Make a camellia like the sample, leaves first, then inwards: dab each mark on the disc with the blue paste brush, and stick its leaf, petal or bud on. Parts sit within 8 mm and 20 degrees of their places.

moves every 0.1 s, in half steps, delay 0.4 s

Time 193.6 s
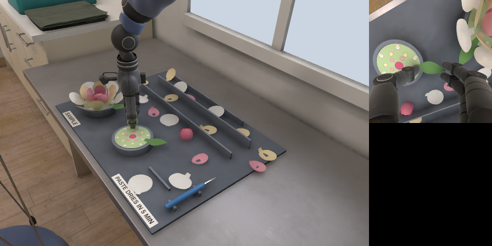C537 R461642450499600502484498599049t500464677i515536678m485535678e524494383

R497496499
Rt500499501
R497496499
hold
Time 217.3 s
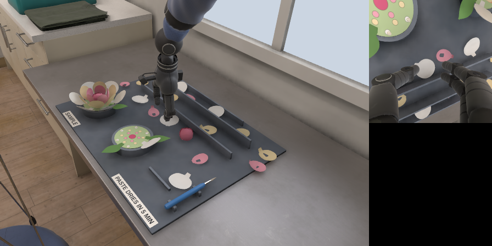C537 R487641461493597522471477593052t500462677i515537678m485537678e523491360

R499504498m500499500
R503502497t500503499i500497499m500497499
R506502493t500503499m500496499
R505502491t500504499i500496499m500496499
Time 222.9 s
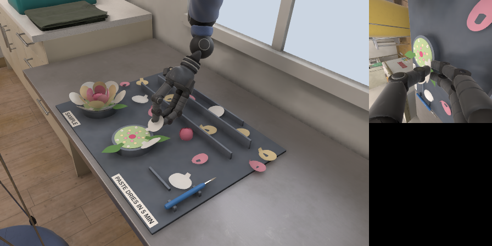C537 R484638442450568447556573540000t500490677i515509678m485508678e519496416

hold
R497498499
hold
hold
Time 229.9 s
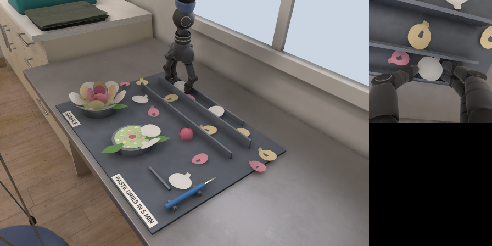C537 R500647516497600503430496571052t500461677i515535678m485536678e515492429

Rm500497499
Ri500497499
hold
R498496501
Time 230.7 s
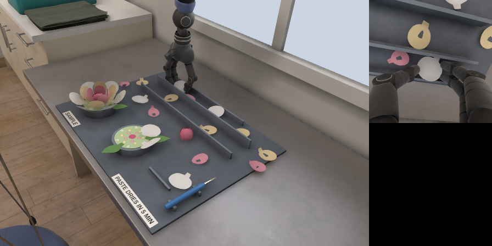C537 R500647516497600503430496571047t500463676i515533678m485533678e515492429

R497468499t500503500i500498500m500498500e504482494
R497468499t500504501i500496501m500496501e503482501
R497478499
R497492499500500500500t500504500i500496500m500495500
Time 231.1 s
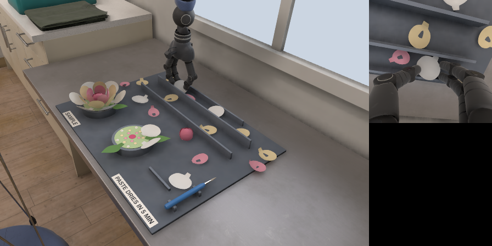C537 R500645516497600503430496571041t500467676i515530677m485530678e515491429

Rt500505500i500495500m500494500
R497496499t500506500i500495500m500494500
Rt500505500i500495500m500495500
R497496499t500505500i500495500m500494500
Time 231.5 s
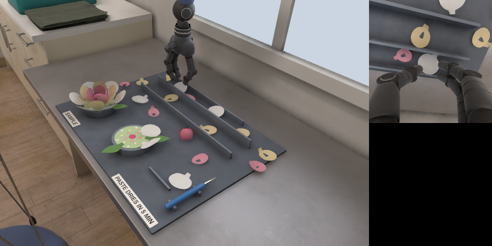C537 R500640516497600503430496571034t500470677i515527678m485527678e516487428

Rt500505500i500495500m500494500
Rt500505500i500495500m500494500
Rt500505500i500495500m500494500
Rt500505500i500495500m500494500
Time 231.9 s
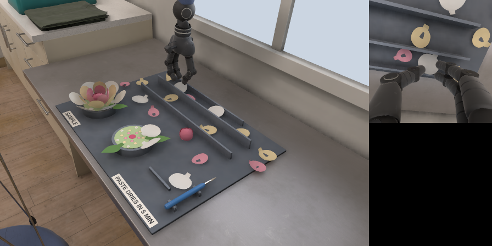C537 R500640516497600503430496571021t500477677i515521678m485520678e516487428

Rt500505500i500495500m500494500
Rt500505500i500495500m500494500
Rt500498500i500502500m500504500
R495498498506504493500t500489500i500512500m500514500
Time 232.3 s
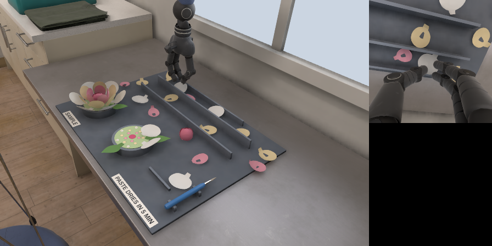C537 R500640516497600503430496571009t500483677i515515678m485513679e516487428

R493498494513510488500t500492500i500506500m500509500
R492500490515516485500t500494500i500506500m500508500
R490498491518518482500t500499500m500502500
R489498494518516482500t500491500i500510500m500510500
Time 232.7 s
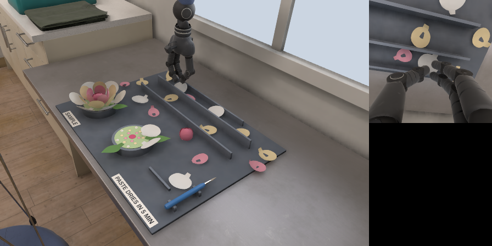C537 R500640516497600503430496571000t500487677i515511678m485509679e516487428

R491498495517514484500t500496500i500502500m500502500
R494498496513510488500t500492500i500509500m500509500
R495498498508506493500t500488500i500513500m500513500
R496498500
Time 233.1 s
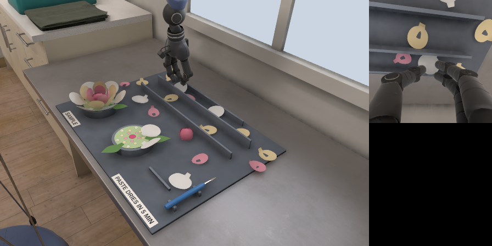C537 R499641514510598515438495578020t500478677i515520678m485520679e518489421

hold
hold
hold
hold
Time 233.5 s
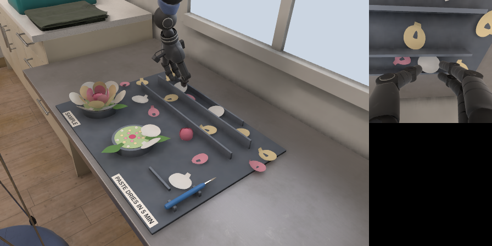C537 R498641514518596521443493582044t500466677i515532678m485532679e519491417

R497502499502500499500e499502503
R499510498503502501500
R500518500
R500520500
R499516503
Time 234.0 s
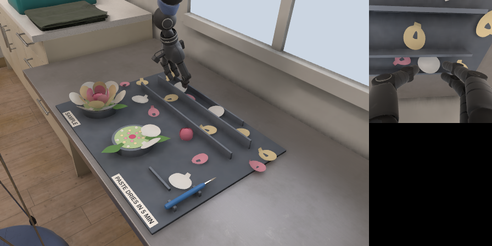C537 R498641514518596521442493581054t500461677i515537678m485537679e519491417

R498512501
R498510501
R498506501
hold
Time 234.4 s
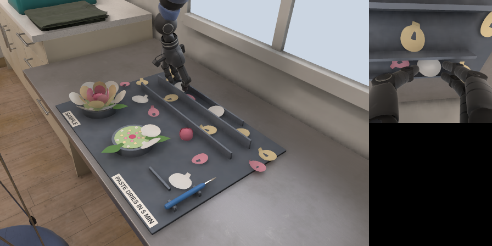C537 R499645514518596522443492582054t500461677i515537678m485537679e519493417

hold
Rt500505500i500495500m500495500
Rm500494500
Rt500506500i500494500m500494500
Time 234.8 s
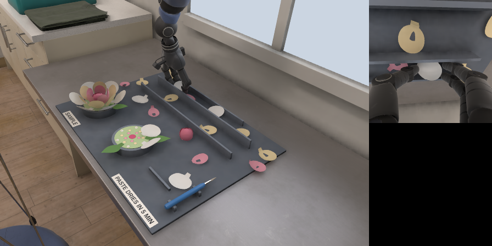C537 R499648514518596522443492582054t500461677i515537678m485537679e518495418

Rt500506500i500494500m500494500
Rt500502500i500499500m500498500
Rt500504499i500497499m500496499
Rt500504500i500496500m500495500
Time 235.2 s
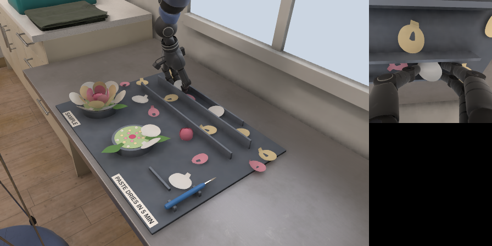C537 R499648515518596522443492582045t500465677i515533678m485533679e518495418

Rt500505500i500495500m500494500
Rt500504500i500496500m500495500
Rt500505500i500495500m500494500
Rt500505500i500495500m500494500
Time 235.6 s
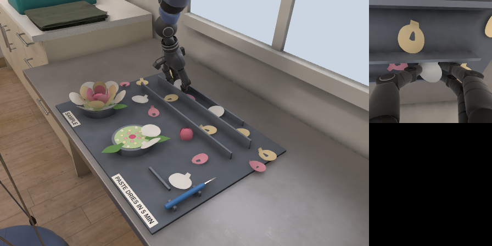C537 R499648515518596522443492582037t500470676i515530678m485529678e518495418

Rt500505500i500495500m500494500
Rt500505500i500495500m500494500
Rt500505500i500495500m500494500
Rt500505500i500495500m500494500
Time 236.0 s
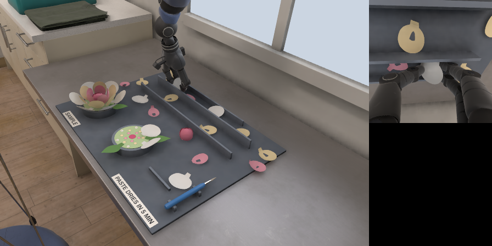C537 R499648515518596522443492582025t500476677i515524678m485522678e518495418

Rt500505500i500495500m500494500
Rt500505500i500495500m500494499
Rt500499500i500495500m500494499
Rt500499500i500495500m500499500
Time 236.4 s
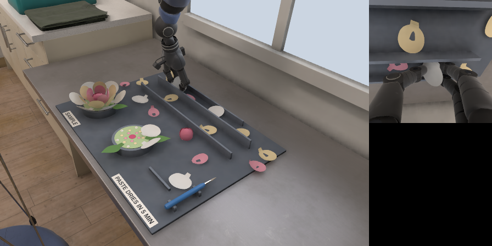C537 R499648515518596522443492582014t500481677i515519678m485516679e518495418

Ri500495500
Ri500498500m500499500
Rt500503499i500499499m500496499
Rt500504498i500499498m500496498
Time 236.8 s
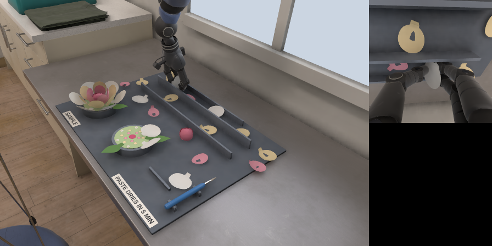C537 R499648514518596522443492582004t500484677i515512678m485509678e518495418

R497494499t500505499i500498499
R497492499t500504499m500497499
R497488499
R497484499
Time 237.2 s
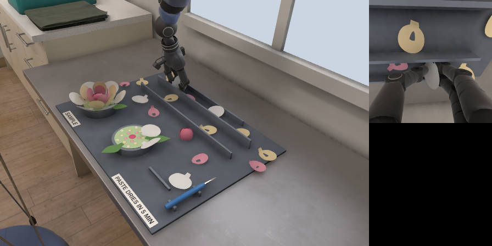C537 R499648515518596522443492582002t500485676i515509678m485508678e518495418

R497476499
R497468499i500498499e505480496
R497458499
R498452501
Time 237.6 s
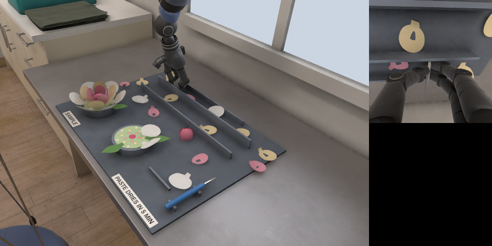C537 R499646514518596522443492582000t500488676i515509677m485506677e518494417

R496450500
R497454499
R498468501
hold
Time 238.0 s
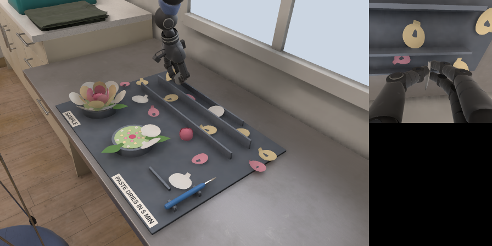C537 R499640514518596523443491582000t500488676i515508677m485506677e519490416

hold
hold
R492492475496500500500e503492492
R486486445492500501500e507488475
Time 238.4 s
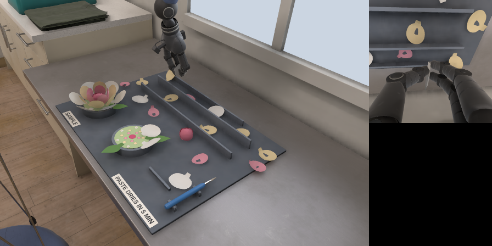C537 R499632514518596523443491582000t500488676i515508677m485506677e521486414

R482490419488500503500e510490461
R481498400485502506500e510494455
R478506392483502507500e509492458
R477510391483502505500i500498499
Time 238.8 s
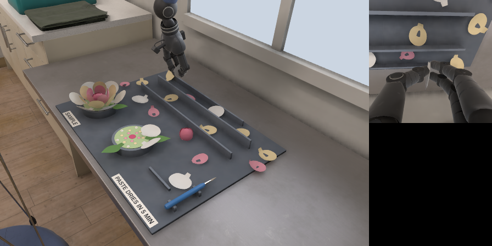C537 R498632513518596521443492582000t500488676i515508677m485506677e521485413

R475512391483500505500
R477516391481500506500
R477516391481502506500e505502464
R477518395483502505500e503514455
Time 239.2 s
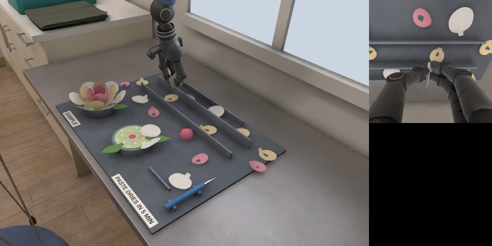C537 R495632493515598512444498583000t500488676i515508677m485506677e523483404

R479518407484502504500e500532448
R483518416486502503500
R488514438490500502500
R490512461492500501500m500499500
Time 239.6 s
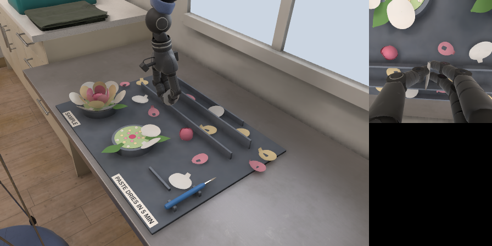C537 R490636467511599498444507583000t500488676i515508677m485506678e524484395

R492508480
R494504491
hold
hold
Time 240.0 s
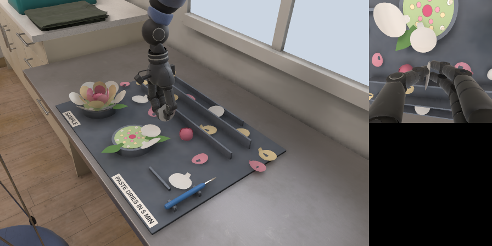C537 R487640451509599490445513582000t500488676i515508677m485506678e524488386

hold
R495510498501500502500
R492522497499500503500
R494524496
R496518502
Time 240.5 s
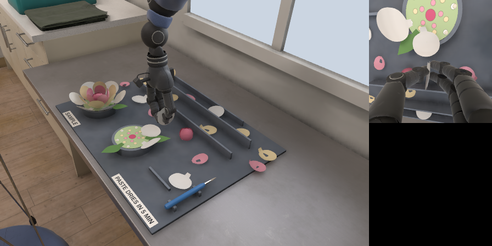C537 R487641449509599489445514582000t500488676i515508677m485506678e524489386

R496512502
R497508499t500501500
Ri500499500m500499500
Rt500499500i500501500m500501500
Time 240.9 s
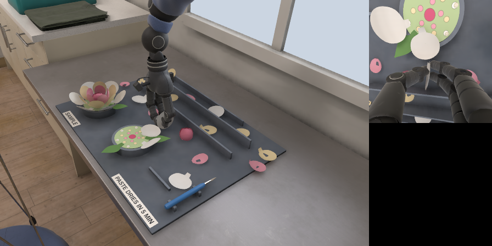C537 R486645448507599488445514582000t500488676i515508677m485506678e524491387

Rt500498500i500503500m500502500
Rt500497500m500503500
hold
Rt500497500i500505501m500508500
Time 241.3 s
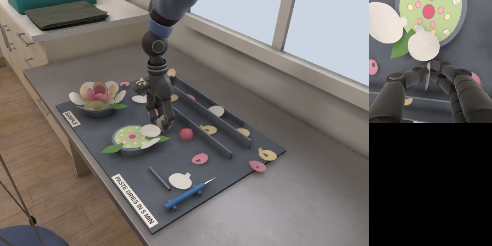C537 R486647448507599488445514582000t500487676i515508677m485506678e524493387

R496496502i500506501m500508500
R495496504t500497500i500506501m500507500
R492496507t500496500i500506500m500506500e500498511
R489496511t500496500i500505500m500505500e500498515
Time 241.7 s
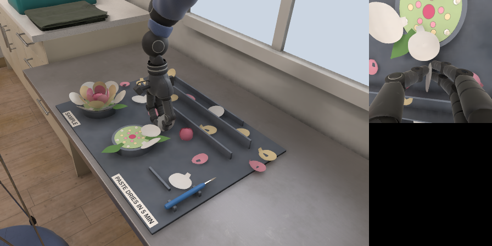C537 R486647448507599488445514582002t500485676i515510677m485509678e524493387

R486496514t500494500i500506500m500506500
R485496517
R485496517t500494500i500506500m500506500
R485496517
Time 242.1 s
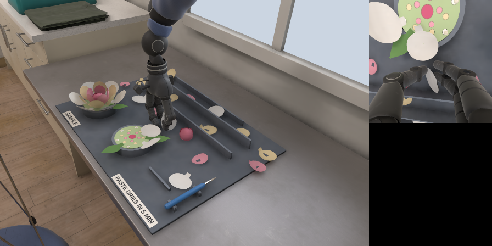C537 R485647449507599488445514582013t500481676i515517678m485517678e524493388

R487496516t500495500i500506500m500505500
R487496516
hold
hold
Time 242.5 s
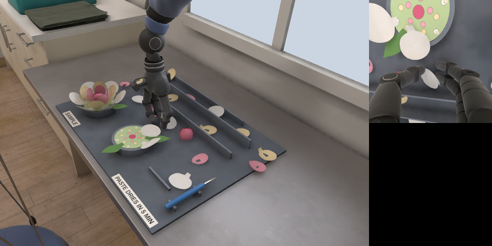C537 R483647453507599488445514582025t500475676i515523678m485523678e523493393

hold
hold
hold
R493492505t500497500i500502500m500503500
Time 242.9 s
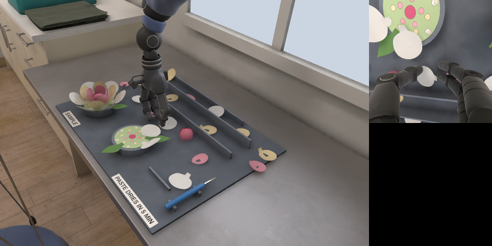C537 R481647456507599488445514582035t500470676i515528678m485528678e523494396

R492484507t500495500i500505500m500505500
R492472507
R494462502502504499500m500503500
R494462491504524498500m500502500e508478471
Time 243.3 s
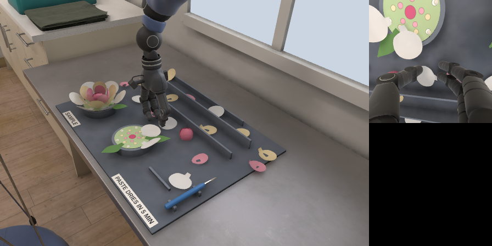C537 R481647455507599488445514582035t500470676i515529678m485528678e523494396

R495470476507546497500t500498500i500502500m500502500
R495478465509562496500m500502500
R492482460512570497500t500497500i500503500m500503500
R492482460513574499500m500502500e501494422
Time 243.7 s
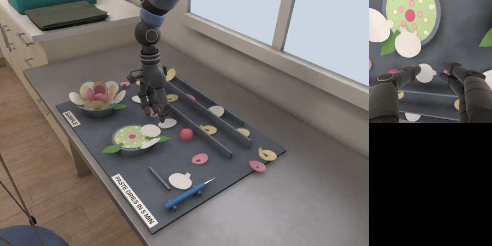C537 R480642457507599489446513583045t500466676i515533678m485533678e523492395

R494484459511576500500t500498500i500502500m500502500
R493486462511576500500
R493488462510574503500t500498500i500502500m500502500
R492490464510568503500
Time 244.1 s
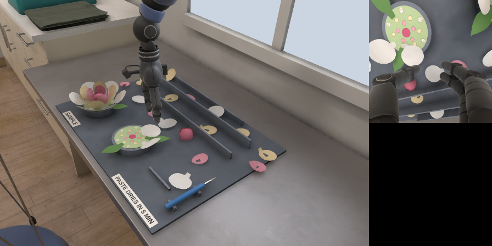C537 R479637451506600493484508598049t500464676i515535678m485535678e524490383

R495492467507558501500e495492439
R495494478505544502500
R497496486505532502500
R496500491503518501500
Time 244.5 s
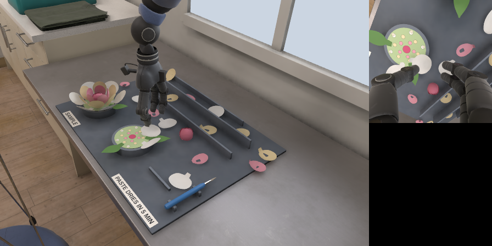C537 R478634443503600498538501592053t500462676i515537678m485537678e524489367

hold
hold
R496498500500500500500
hold
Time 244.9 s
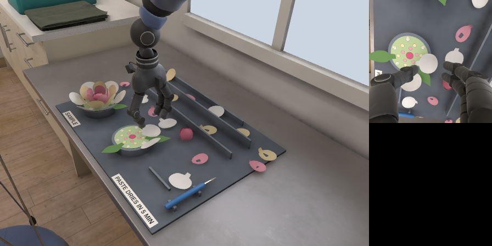C537 R478634438502600501568498574055t500461676i515538678m485538678e523489358

hold
R497496499
hold
R497498499
R496504500
R493512499
R493522499
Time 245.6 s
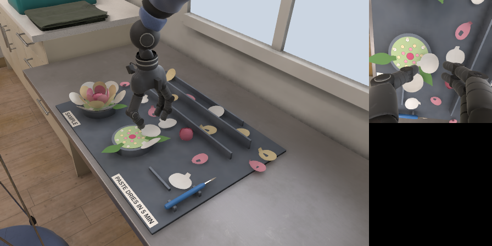C537 R478634437501600502570498571055t500461676i515538678m485538678e523489357

R495528498
R497522499
R497512499
R497506499
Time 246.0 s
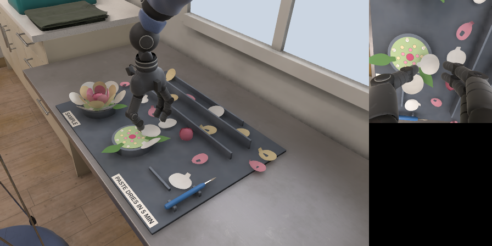C537 R477636437501600502570498571055t500461676i515538678m485538678e523489357

R497506497m500499500
R494502496t500503500i500498500m500497500
R491500495t500505499i500496499m500496499
Rm500496499
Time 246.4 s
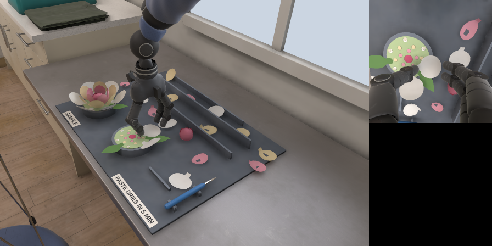C537 R477641437501600502570498571055t500460676i515538678m485538678e522492359

Rt500500501i500500501m500501500
Rt500498501i500501501
hold
hold
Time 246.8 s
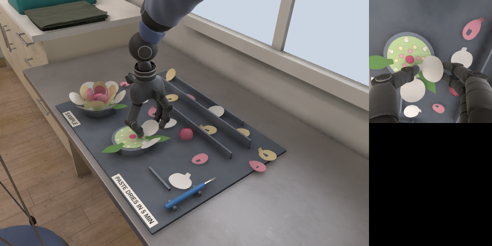C537 R476642436501600502570498571049t500464676i515536677m485535678e522493359

hold
hold
R495496498
R491496495t500503500i500497500m500498500
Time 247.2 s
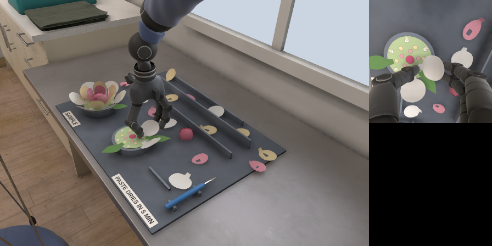C537 R476642436501600502570498571051t500463676i515536678m485536678e522493359

R491498493m500497500
R491496493t500508500i500491500m500491500
R491492493t500501500i500499500m500499500
R493486494t500504499i500497499m500497499e500488496
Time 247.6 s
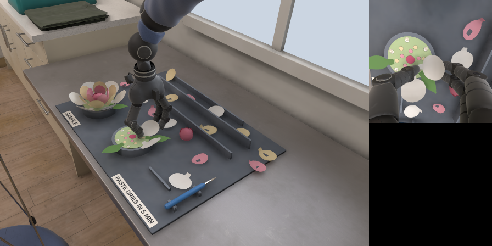C537 R476642436502600502570498571051t500463676i515536678m485536678e522493359

R497482497t500505500i500495500m500495500e498490496
R497482497t500509500i500491500m500490500e500490489
R494482496t500510501i500489501m500489501
R494482496t500501500i500499500m500499500
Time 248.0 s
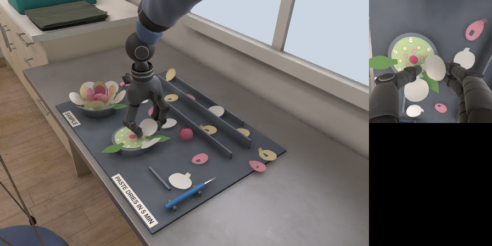C537 R474641434502600502570498571041t500468676i515531678m485531678e522493358

R495482498t500505499i500496499m500497499
R494484496t500505500i500494500m500494500
R494486496t500507500i500492500m500491500
R492488497i500496500m500496500
